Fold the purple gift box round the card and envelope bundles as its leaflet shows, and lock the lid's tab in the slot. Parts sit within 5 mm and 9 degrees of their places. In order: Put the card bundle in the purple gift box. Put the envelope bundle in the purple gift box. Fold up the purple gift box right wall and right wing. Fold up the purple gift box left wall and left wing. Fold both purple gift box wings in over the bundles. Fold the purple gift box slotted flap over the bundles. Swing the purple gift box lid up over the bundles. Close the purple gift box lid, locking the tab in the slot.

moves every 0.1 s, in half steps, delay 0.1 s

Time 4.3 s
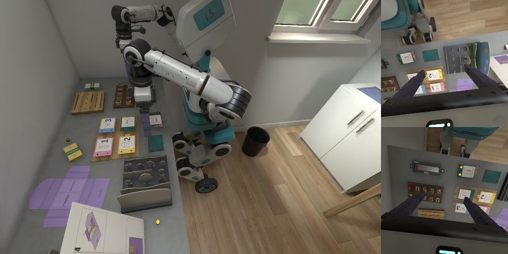C546 R431624466500600500519500402128e470570529 L469621370500600500520500402128e538574350

hold
E510499
E534498
E567496
E598494
E618492
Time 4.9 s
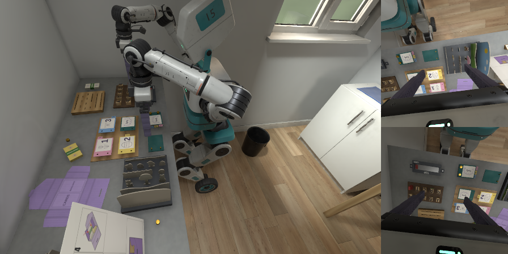C546 R431624466500600500519500402128e470570529 L469621370500600500520500402128e538574350

E622492
E609492
E581494
hold
hold
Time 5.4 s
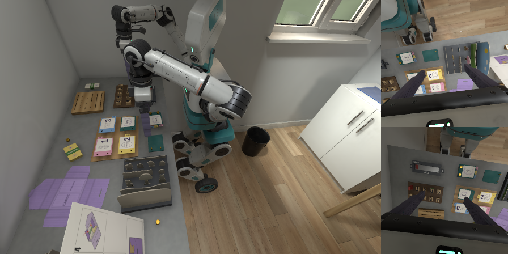C546 R431624466500600500519500402128e470570529 L469621370500600500520500402128e538574350

hold
hold
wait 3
E496501
E478503
E450506
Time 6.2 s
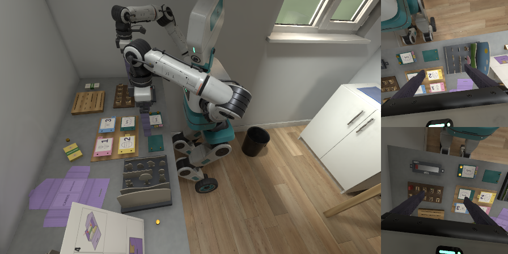C546 R431624466500600500519500402128e470570529 L469621370500600500520500402128e538574350

E418509
E388512
E366514
E352515
E349516
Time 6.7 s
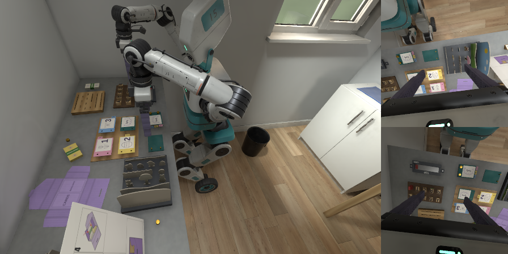C546 R431624466500600500519500402128e470570529 L469621370500600500520500402128e538574350

E356515
E373513
E399510
E433507
hold
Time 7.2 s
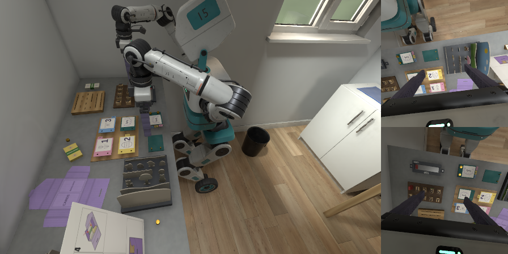C546 R431624466500600500519500402128e470570529 L469621370500600500520500402128e538574350

hold
hold
hold
hold
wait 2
B500500504
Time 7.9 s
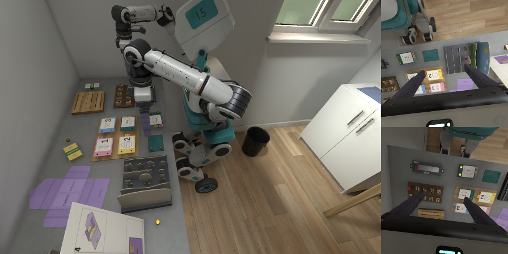C546 R431624466500600500519500402128e470570529 L469621370500600500520500402128e538574350

B500500515
B500500531
R502500498 L502500498 B500500546
B500500557
R500500498 B500500564
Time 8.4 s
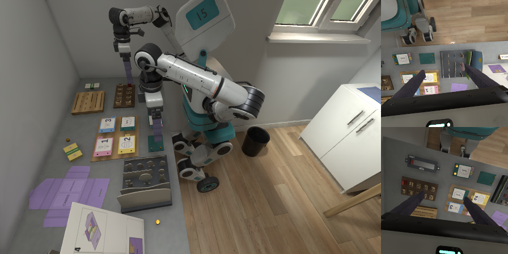C546 R432624454500600500530500405128e465570522 L480621363500600500530500405128e548574350

R500500498 L502500500 B500500567
B500500566
B500500560
B500500550
B500500537
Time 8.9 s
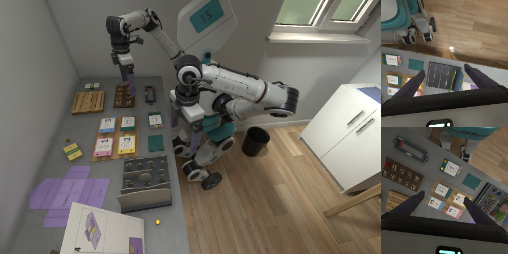C546 R438624427500600500552500415128e453570501 L507621351500600500552500415128e577575355

B500500522
R498500502 L498500502
R497500504 L496500501
hold
hold
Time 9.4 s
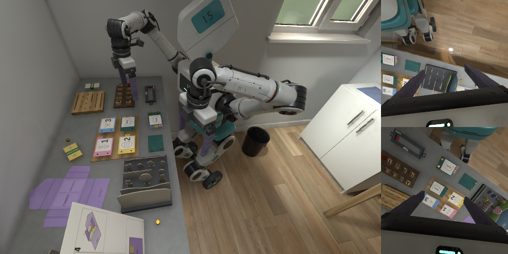C546 R440624422500600500557500418128e451570495 L513621349500600500557500418128e584574358

hold
R471512527500528502460
R441526554500558502500
R426532570498572502500
R421534573497578504500e467526569
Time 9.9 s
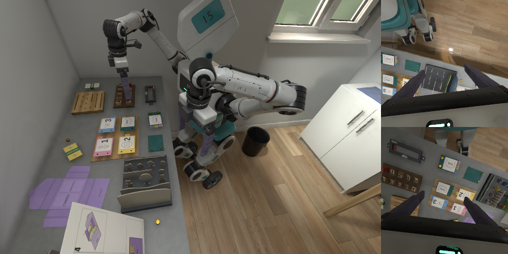C546 R432628430499600500531500405118e449570501 L513621349500600500557500418128e584574358

R421534575497580504500e463534568
R419536574497578504500e466538563
R421538573497578504500e466546561
R421538573498580502500e473546558
R421536575496580501500e478544555
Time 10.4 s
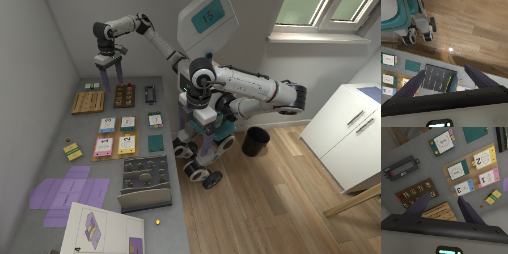C546 R410638450496600498457497410088e440580519 L513621349500600500557500418128e584574358

R421536575495580503500e482542552
R421538573495578503500e485546546
R421540573495578503500e488544541
R421540573493580503500e487544536
R422538571493580503500e490542533
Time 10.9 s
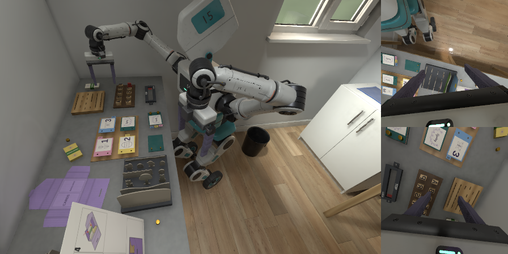C546 R388648471493600498407492465088e435592533 L513621349500600500557500418128e584575358

R422540571493578503500e489544526
R424542571491578502500
R423544573491578502500e491538517
R423546573491578502500e488536508
R424548569489578502500
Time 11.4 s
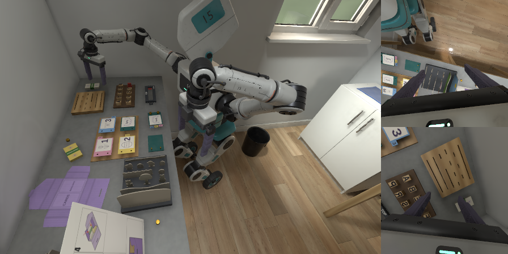C546 R366660491489599497409492539088e432604539 L513621349500600500557500418128e584574358

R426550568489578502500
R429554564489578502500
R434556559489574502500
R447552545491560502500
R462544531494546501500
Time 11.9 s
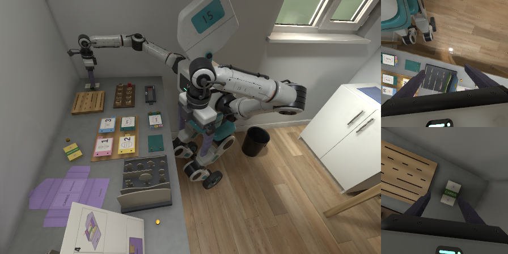C546 R347675509486599496458498591088e428612537 L513621349500600500557500418128e584574358

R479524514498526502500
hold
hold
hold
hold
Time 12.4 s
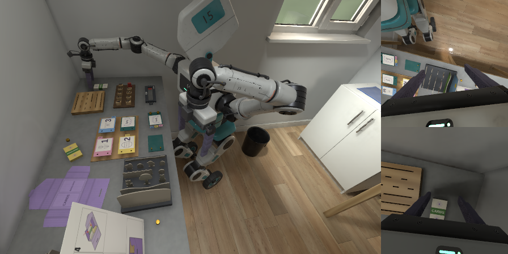C546 R343679512485599496474500597088e426615534 L513621349500600500557500418128e584574358

B499500500
B490500504
R500500500 B476500510
B462499515
B457499516
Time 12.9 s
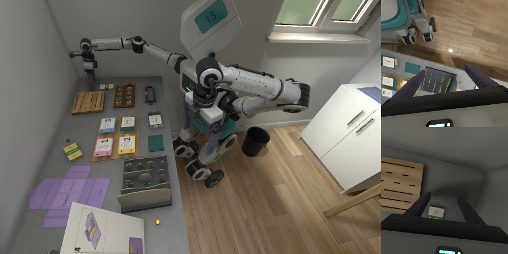C546 R348680512485599496472500596088e429615535 L520621353501600500559500419128e589574361

B461500515
B474500510
hold
hold
hold
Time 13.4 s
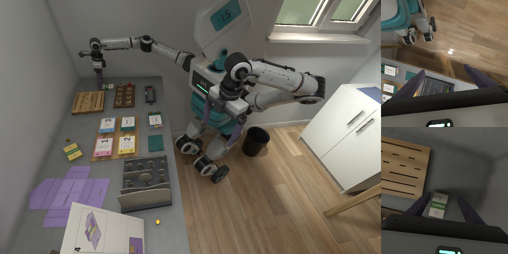C546 R358679513485599495468500595088e440615541 L537621361500600500562500421128e608574374

hold
hold
hold
R523500499502506492484
R548498497504514484500
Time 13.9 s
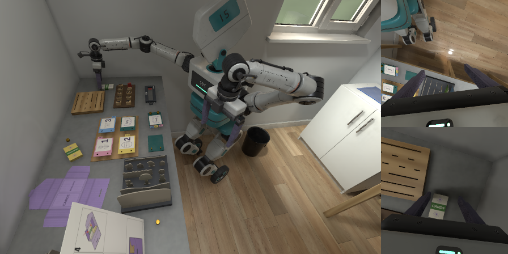C546 R358680513486599496469500595088e439615540 L536621360500600500561500421128e607574373

R550498498504514484500
R542500498503512486500
R525500500
hold
R500500500500500498500
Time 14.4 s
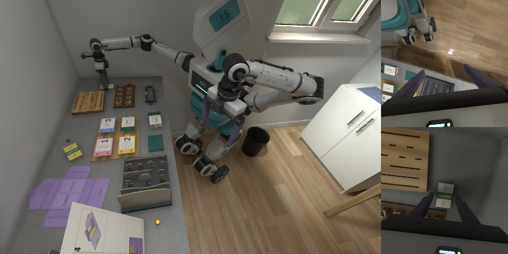C546 R369679512496600499478500598072e440613543 L536621360500600500561500421128e607574373

R500500500
R500500500
hold
hold
R500516500
R500532500
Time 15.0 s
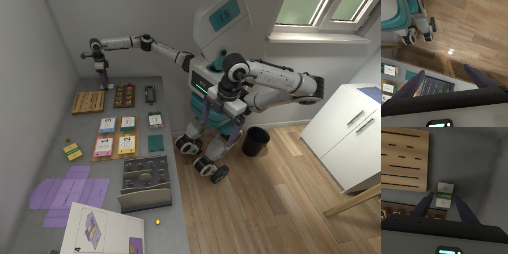C546 R368679513497600499478500598072e440613542 L536621360500600500561500421128e607574373

R500532500
R500522500
R500510500
hold
hold
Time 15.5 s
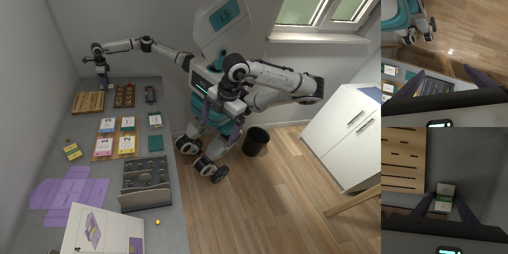C546 R369686513497600499478500598072e440616543 L536621360500600500561500421128e607574373

R500500500500500500476
hold
hold
hold
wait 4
R500496500 L500496500
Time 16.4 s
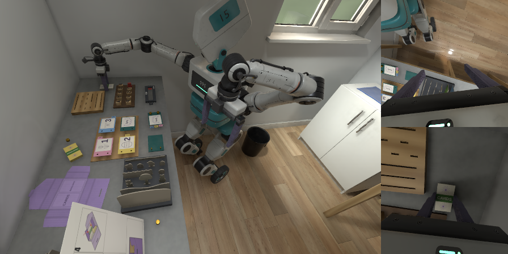C546 R368686513497600499478500598052e440616543 L536621360500600500561500421128e607574373

R500484500e501486502 L500484500e500484500
R500466498e500470502 L500468500e500466500
R502454499e500458502 L500454500e500456500
R502448500e502454500 L500448500e498454501
R500452500e500454500 L500452500e498456501
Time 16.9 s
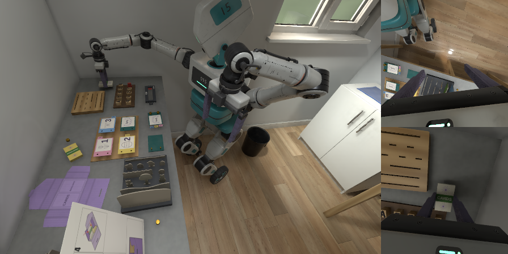C546 R369677512497600499478500598052e440610543 L536612360500600500561500421128e607568373

R500456500e500458500 L500456500e500458502
R500460500e500460500 L500460500e500460500
R500464500e500460500 L500464500e502462499
R498472500e500464502 L500474500e505464497
Re500480500
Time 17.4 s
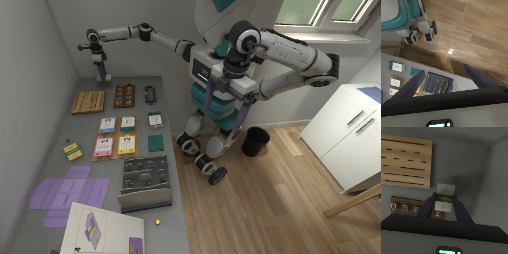C546 R369666512497600499478500598052e440598543 L536601360500600500561500421128e606556373

hold
hold
hold
hold
R506478477 L500498500
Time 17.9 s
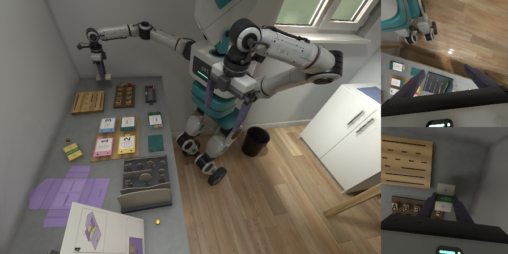C546 R368665512497600499478500598052e440596543 L536600360500600500561500421128e607554373

R514458452
R523450432
R528450420
R532452411
R538454406
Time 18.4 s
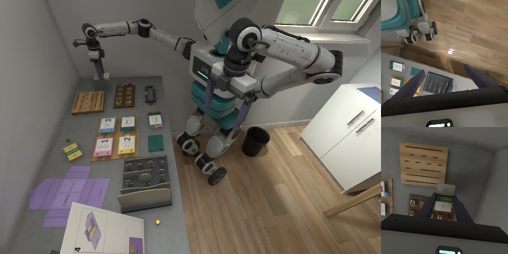C546 R374654496496600499478500598052e439591538 L536600360500600500561500421128e607554373

R544458404
R548460405e502470457
R555466411e505470462
R562470414
R570476416
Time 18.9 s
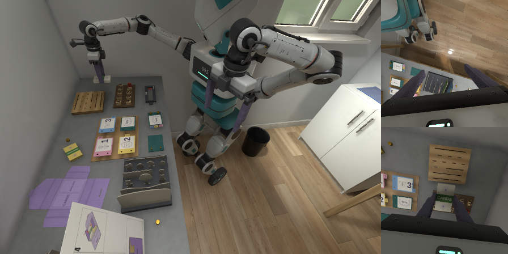C546 R387643470496600500478500598052e439583527 L536600360500600500561500421128e607554373

R575480420
R577480422
R574480426
R563484437
R547488452e509482471
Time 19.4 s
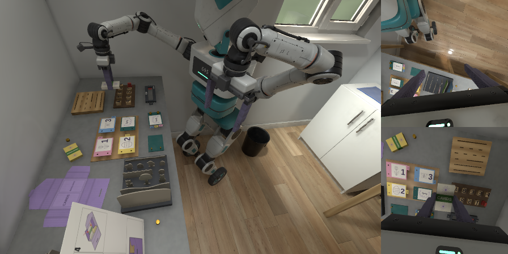C546 R408638449496600500478500598052e441578518 L536600360500600500561500421128e607554373

R525494475
hold
R500500500
hold
hold
L504500499
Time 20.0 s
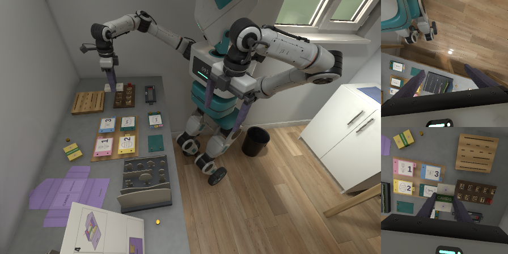C546 R412637444497600499478500598052e442575514 L536600360500600500561500421128e607554373

L510502494
L521504489
L532506485500502502500e530510503
L542510481e540512506
L548514481500504502500e545520503
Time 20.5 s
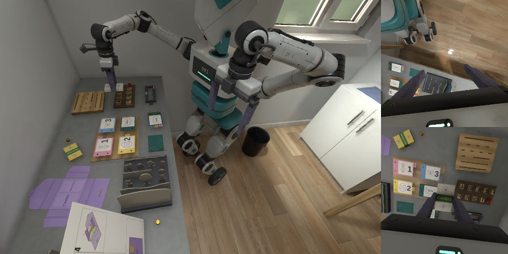C546 R412637444497600499478500598052e442575514 L540601358500600500561500421128e611556373

L555520478501506502500e549530500
L561528480503508503500e553536501
L561536486504510501500e554544499
L556544491506514501500e552552496
L550550496507520504500e549558494
